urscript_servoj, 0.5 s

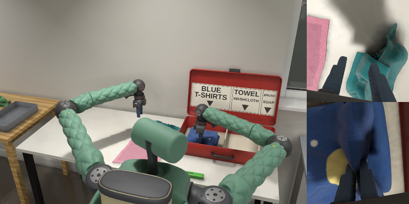R joints 92 32 -89 96 93 -92 -26, 801 -60 63, -3 0 -100, -100 0 3, 8. L joints 111 50 -107 90 103 -90 -53, 852 366 162, 0 0 -100, 100 0 0, 36. Torso joints 455. Base. Camera -824 -316 1146, 85 29 -44, 32 -95 -3
servoj([1.6069, 0.5570, -1.5550, 1.6819, 1.6253, -1.6066, -0.4482]) # right
rq_move(236) # right
servoj([1.9411, 0.8809, -1.8593, 1.5621, 1.7950, -1.5665, -0.9221]) # left
rq_move(172) # left
set_torso([0.455])
set_base([0.000, 0.000, 0.0000])

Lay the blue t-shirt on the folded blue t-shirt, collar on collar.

servoj([1.5972, 0.5050, -1.5209, 1.5373, 1.8250, -1.7631, -0.5107]) # right
rq_move(242) # right
servoj([1.9300, 0.8840, -1.8643, 1.5693, 1.7871, -1.5516, -0.9189]) # left
set_torso([0.467])
set_base([0.000, 0.000, -0.0002])
